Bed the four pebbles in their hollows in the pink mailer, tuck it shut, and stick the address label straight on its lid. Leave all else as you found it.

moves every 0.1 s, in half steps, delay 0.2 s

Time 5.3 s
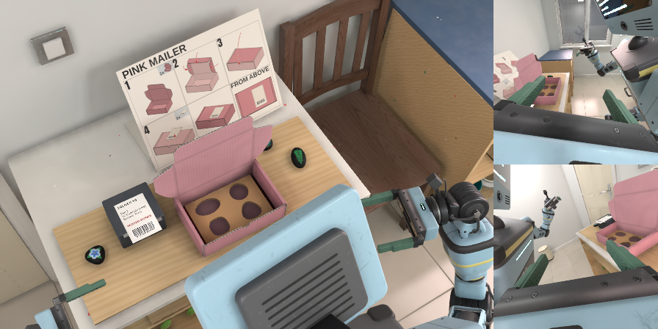C558 R574781389403513480482515597110e645840363 L450762336586512550546526415110e410812256

hold
Le501508508
Le502520522
Le503526534
Le504530539
Le506530543
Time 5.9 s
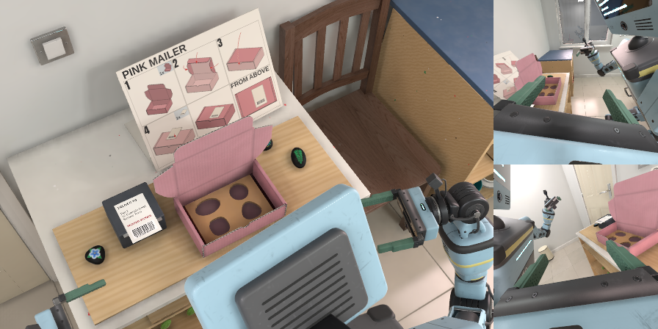C558 R574781389403513480482515597110e645840363 L450762335586512550546526415110e410814258

Le508530545
Le507522537
hold
hold
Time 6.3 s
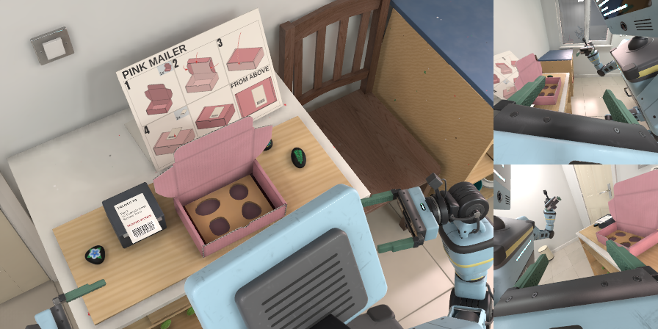C558 R574781389403513480482515597110e645840363 L450762335586512550546526415110e412821267

L492518517493498505496
L484540539487494511490
L475558556482490516500
L470566563480488520494
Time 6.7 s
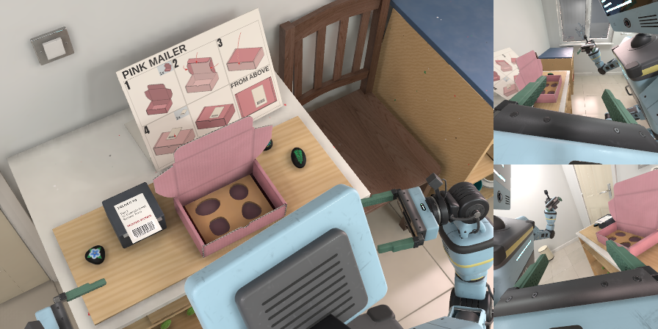C558 R574781389403513480482515597110e645840363 L449764338585516551546525415100e412821269

L465572569478486520500
L465574571476486522494
L465574571476486522500
L465572569476486522495e486462521
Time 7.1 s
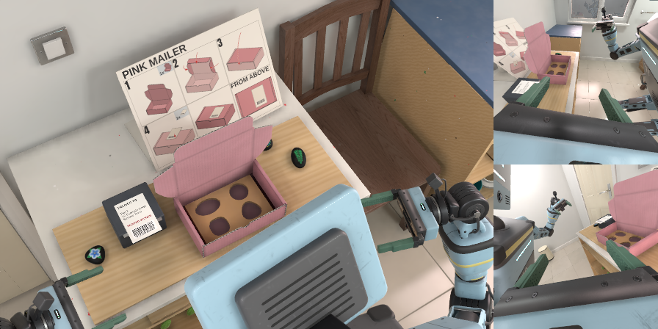C558 R574781389403513480482515597110e645840363 L442779352577535554551519416088e409815268

L465574569476486522500e490476537
L465574569476486520496e495488552
L465574569474486520500e502504564
L465572569474484520497
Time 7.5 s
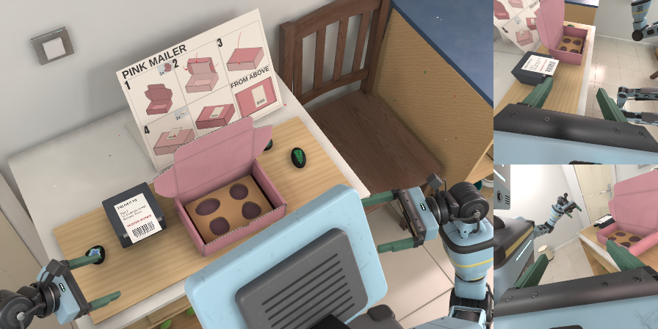C558 R574781389403513480482515597110e645839363 L435794367564556552556512418079e406807272

L465572569474484520500
L465570569474486520496
L466570567474486518500
L468568563476486518500
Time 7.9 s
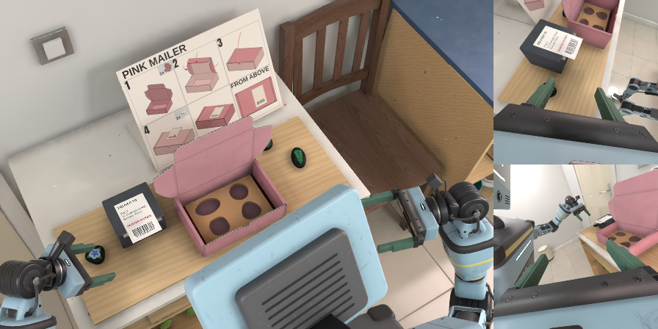C558 R573781389403513480482515597110e645839363 L427810381550573546563505423072e407808287

L473556554478490516500
L480542542483492512500
L490522523491494507500
L497508508
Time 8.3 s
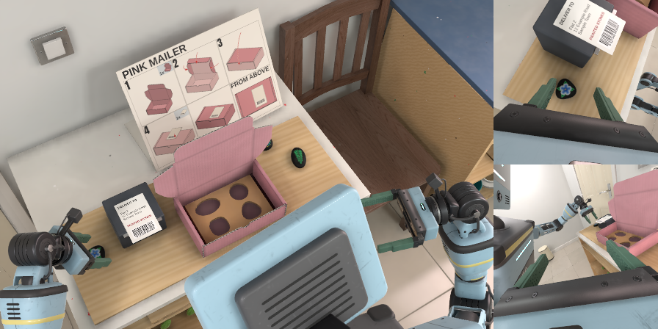C558 R573781389403513480482515597110e645839363 L420823394538585536569500428072e411808303

hold
hold
hold
L498502502500492500500
L496506502500482500500
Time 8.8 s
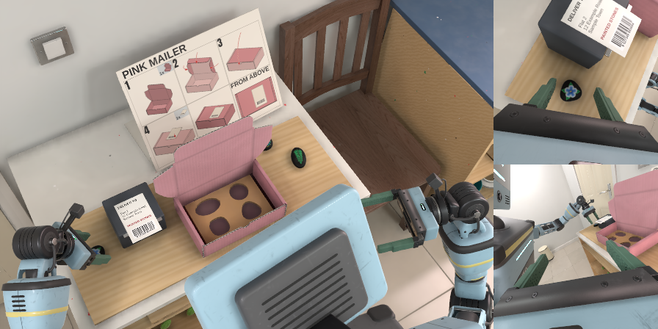C558 R574781389403513480482515597110e645839363 L420825396535587535571500429072e412807306

L494508499500476500500
L494510499500470500500
L492512499500466500500
L492512499500468500496
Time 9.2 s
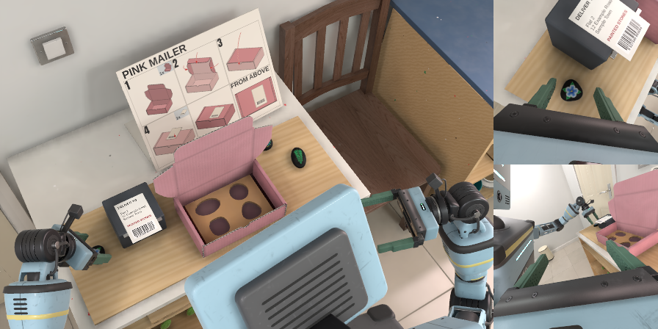C558 R574781389403513480482515597110e645840363 L419826396531587539578500437072e412808304

L492514499500472502500
L494520499500476502494
L498526500500486500500
L500530500
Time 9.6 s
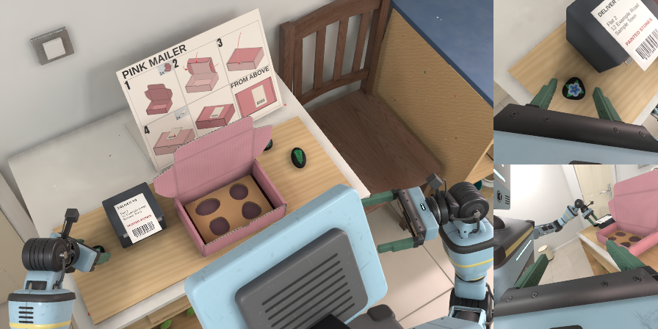C558 R574781389403513480482515597110e645840363 L417829396521587545590500457068e411810300

L498520500
L498508500
hold
L500500500500500500480
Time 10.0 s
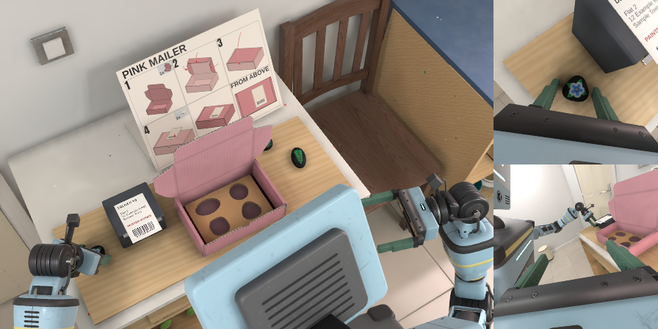C558 R573781389403513480482515597110e645840363 L417834396519587546593500463062e411812298

hold
hold
hold
hold
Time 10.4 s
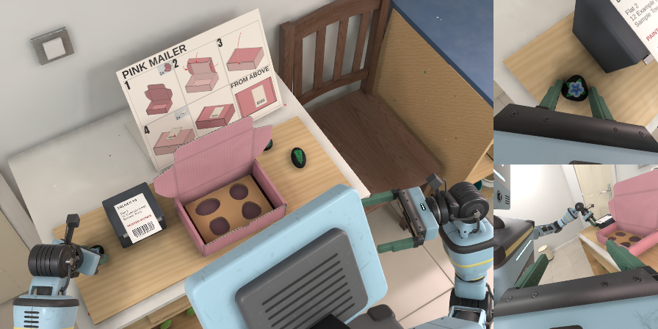C558 R574781389403513480482515597110e645839363 L417834396519587546593500463049e411812298

hold
L500478500500498500500
L500450500500496500500
L500422500500492500500
L502408502500486500500
L515404507500480500500
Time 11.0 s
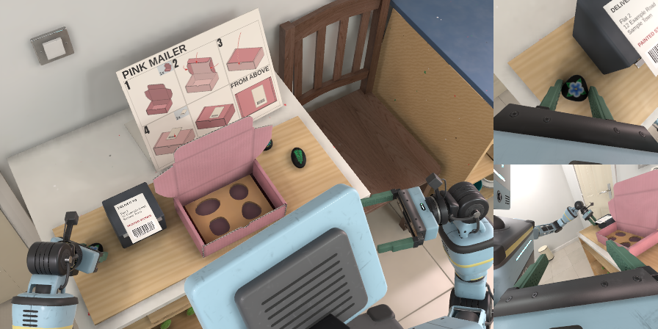C558 R573781389403513480482515597110e645840363 L417829396518587547593500464049e410810299

L535414515500476502500
L562442524500476502500
L584470530500476500500
L593490533500478500500
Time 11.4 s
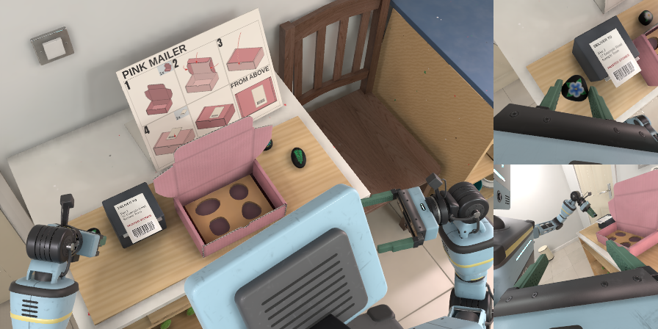C558 R573781389403513480482515597110e645839363 L420810397511587549597500477049e410803305

L595496533500480500500
L598500531500480500500
L598500531500480500500e546506567
L597500533500482500500e546494565
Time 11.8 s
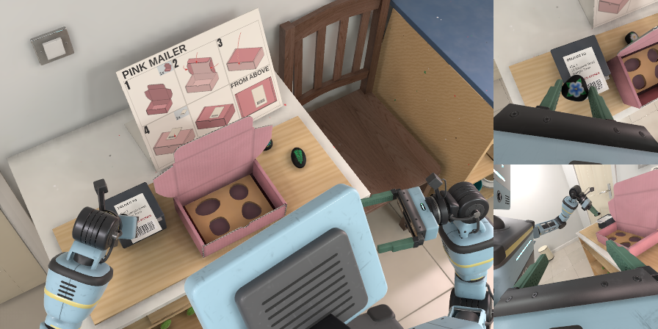C558 R573781389403513480482515597110e645839363 L439806404503587550600500494049e416803317

L595498533500482500500e545478560
L596498531500480500500e545468558
L596500531500480500500e551466559
L598500531500480502500e555462557
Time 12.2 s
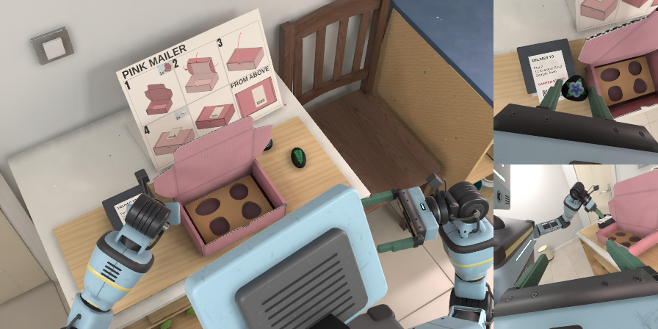C558 R573781389403513480482515597110e645839363 L460806411496587550600500508049e426801330

L596498531502480502500e561460556
L596500531502480500500e565458552
L596500531500482500500e576460551
L598498531500482500500e586468548
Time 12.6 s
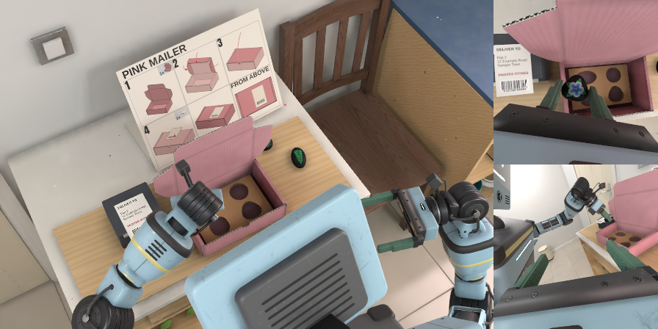C558 R573781389403513480482515597110e645840363 L481806417488587549597501523049e438793343

L598502529500480500500e590468543
L588516528500478500500e587472534
L574532523502478500500e580488528
L545544514502484500500
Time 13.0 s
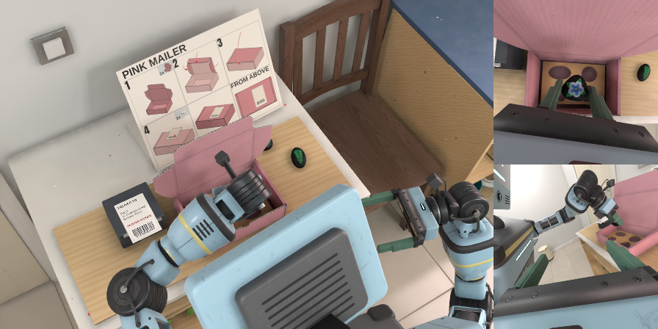C558 R573781389403513480482514597110e645839363 L501806424481587546593500537049e456785353

L516546503502488500500
L498528500
L498510498
L500500500
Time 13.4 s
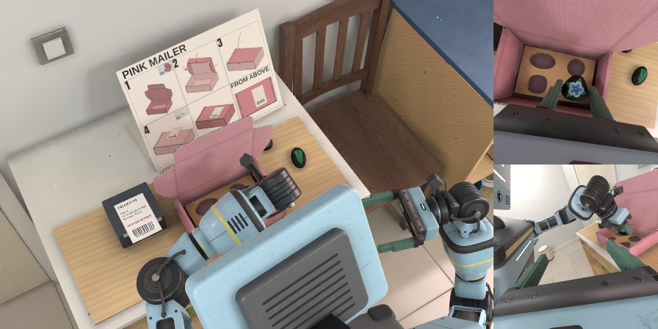C558 R574781389403513480482515597110e645840363 L512815427475586544587500549049e467786357

hold
hold
hold
L502522496
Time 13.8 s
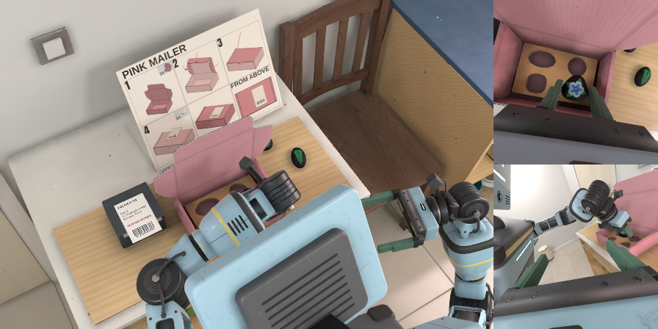C558 R574781389403513480482515597110e645840363 L512816427475586544587500550049e467787356

L505544494500498500500
L504554496
L504548496
L502538498
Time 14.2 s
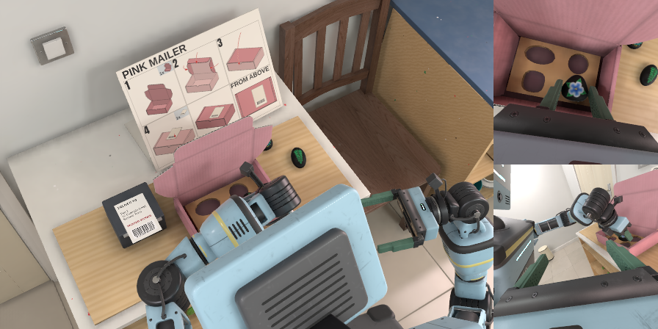C558 R574781389403513480482515597110e645840363 L512822427475586543586500550049e467789356

L500530498500500500510
L500516500500500500507
hold
hold
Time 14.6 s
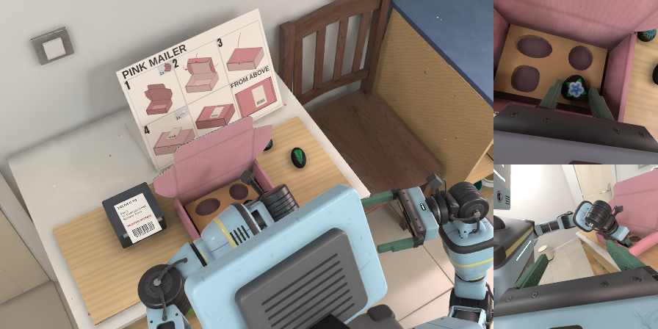C558 R574781389403513480482515597110e645840363 L513830426475586543586500550057e467794356

hold
hold
R492514523503502494500 L498480498
R481528548503502486494 L491460493502504500500
R472538568506502480500 L468452479506512503500
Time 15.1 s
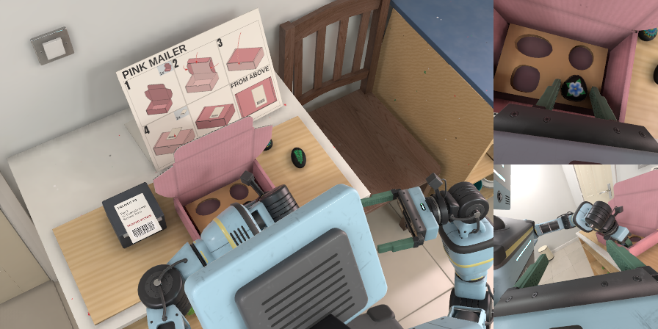C558 R573782390403514480482514597110e645840363 L513830426475586543586500550056e467794356

R466546581508504475497 L443456465510522503500
R464550589509506473500 L430458455514528503500
R465550591509506473496e474466544 L428458451514530503500
R466550589509506473500e466468543 L428460449514530505500
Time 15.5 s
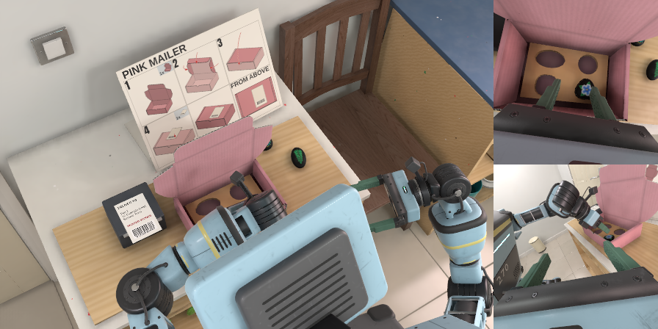C558 R567790405406529483486512598101e644834370 L504820421479583551592499540056e456791353

R466550589509506473497 L428460449514528505500
R465550591509506473500 L430460449516528503500
R467550591506506474500 L430460449514530501500
R467550591507506472500 L430460449514530501500
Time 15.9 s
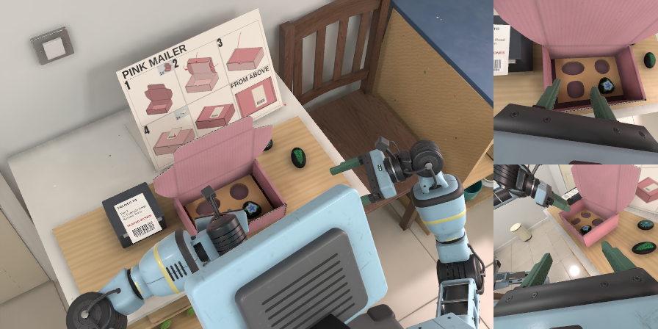C558 R560801425413548489492509599094e637827379 L489811410488576564598499519056e434790340

R465550591507506472496 L430458449514530499500
R465550591507506472500 L432458449516530499500
R468550589507506472500 L432458449516530498500
R468548589507506472500 L432458449514528497500
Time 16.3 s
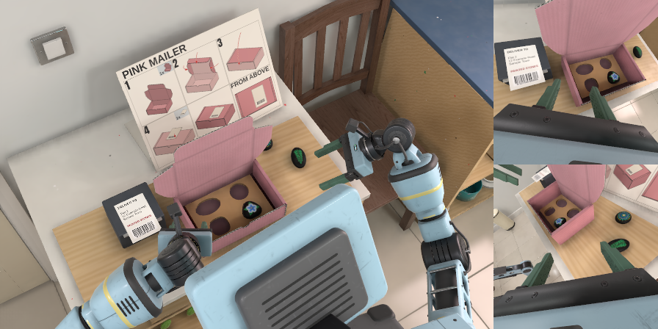C558 R553812444424565494496506600090e627818388 L474802399503568573600499497056e415789319

R468546587506506474497 L434460450514528497500e464482372
R473540574506506478500 L446468457512524499500
R481530556506504482500 L459474468508518499500
R489516533505504488500 L479486484504510498500
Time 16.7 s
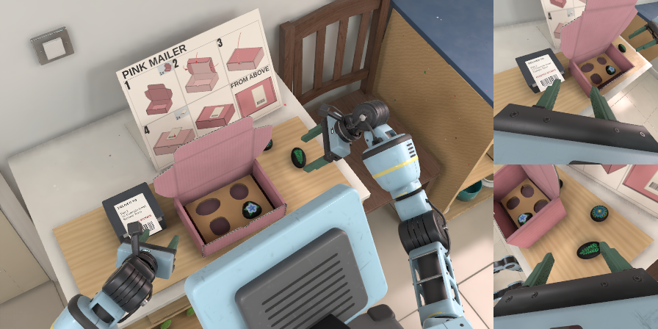C558 R547822463437578498500502600087e612805395 L460793388519560578597500476056e404788293

hold
hold
R500500502
hold
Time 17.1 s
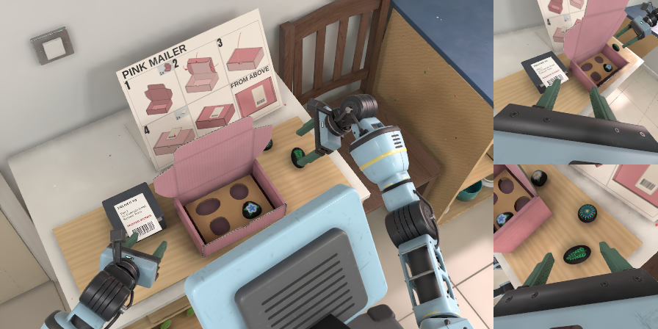C558 R545824468443582501502500600087e603797397 L457791385525557578595500470056e403786282

hold
hold
hold
R496514498
R492528495500500500497
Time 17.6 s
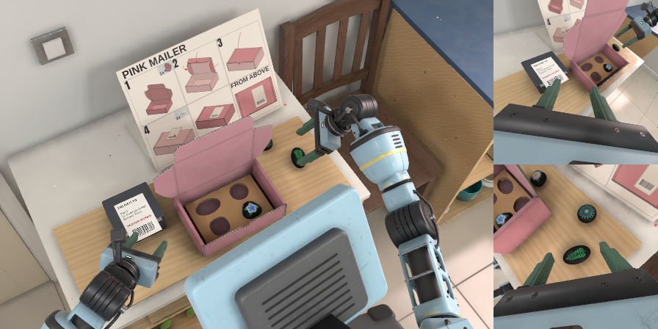C558 R545824468443582502503500600087e603797397 L457791385524558578595500470056e403786282

R494534495
R496532498500502500495
R498530498
R500528498
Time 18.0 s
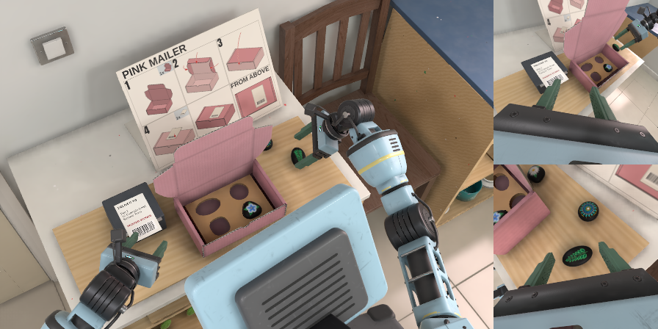C558 R544829468443582502503500600084e603800397 L457791385524558578595500470056e403786282

R500516500
hold
hold
R500500500500500500480
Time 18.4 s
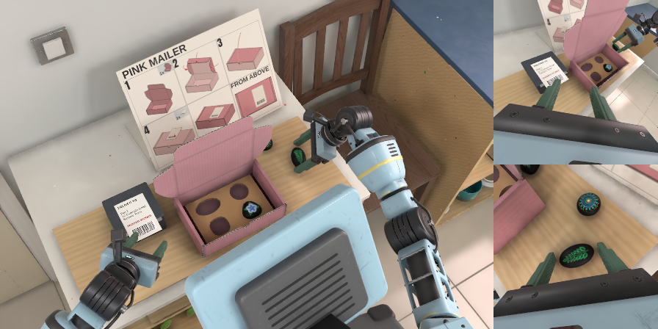C558 R543834468443582502504500600079e604803396 L457791385524558578595500470056e403786282

hold
hold
hold
hold
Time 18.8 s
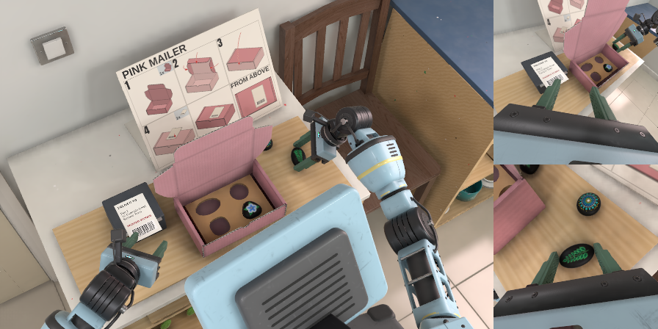C558 R543834468443582502504500600066e604803396 L457791385524558578595500470056e403786282

hold
R500478500500500500504
R500452500500504500500
R498424502500516500500e508486503
R496412500500528500500
R480420482500538500500
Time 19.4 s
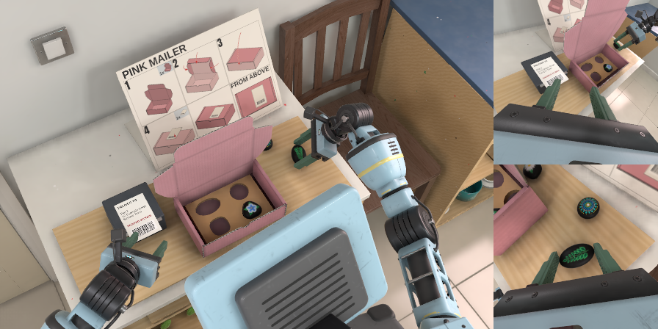C558 R543830468443582503505500600066e604801396 L457791385524558578595500470056e403786282

R460440458498544500500
R441470440498542500500
R434488434500538500500
R428500435500536500500e473536489
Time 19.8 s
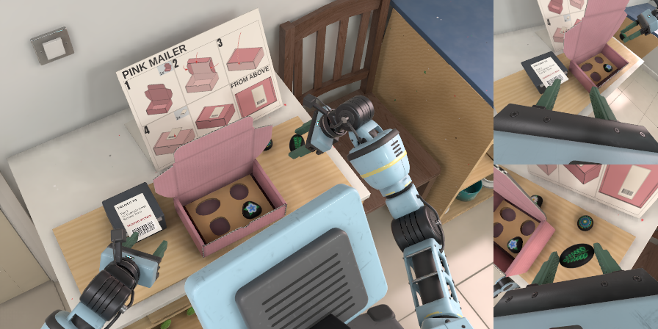C558 R539814464446582518531500595066e608803396 L457791385524558578595500470056e403786282

R423500439498536500500
R419500442498536500500
R417500446500536500500
R416500448500536500500
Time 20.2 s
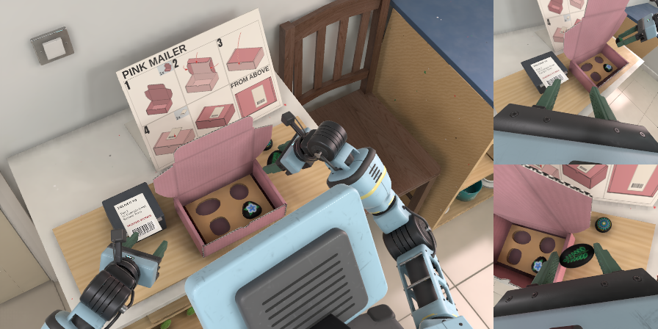C558 R524812450452582532556500583066e603809394 L457791385524558578595500470056e403786282

R416498450500536500500
R416498450500536500500e430464495
R416500448500536498500e436440498
R422502451498536500500e432442492
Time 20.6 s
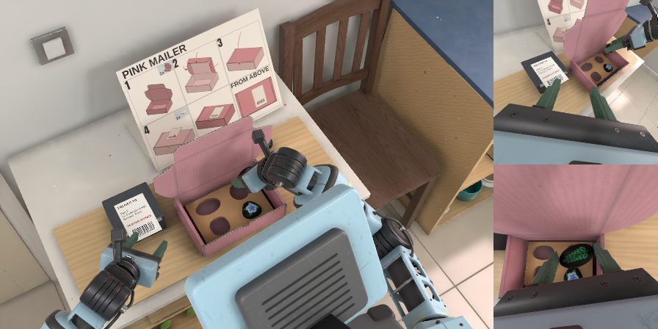C558 R506812439462582544576500565066e588809392 L457791385524558578595500470056e403786282

R428506455498534500500e431450484
R451514467500528500500e449460487
R474520481500520500500e473474491
R492516495500510502500e490492497
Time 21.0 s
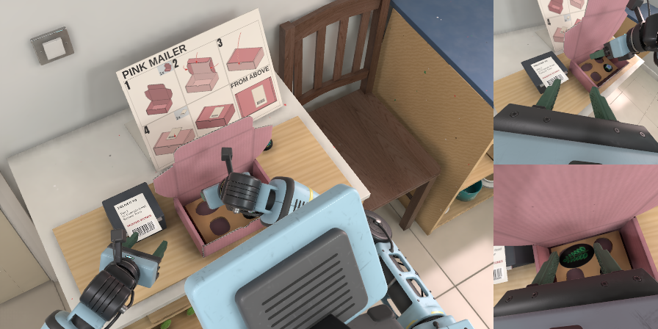C558 R489813428475582552590500543066e573797391 L457791385524558578595500470056e403786282

Re498498500 L500500500
R502500500500500500500
R500498500
hold
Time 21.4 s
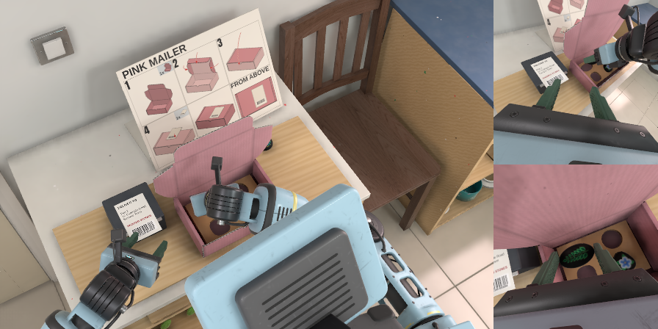C558 R485816426480582554594500534066e570794390 L457791385524558578595500470056e403786282

hold
R498516504
R495532510
R493542511
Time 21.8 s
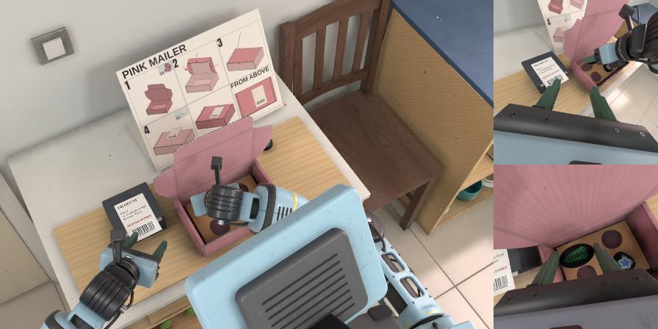C558 R485816426480582554594500535066e570794390 L457791385524558578595500470056e403786282

R493542511
R495536508
R498530504
R500524502
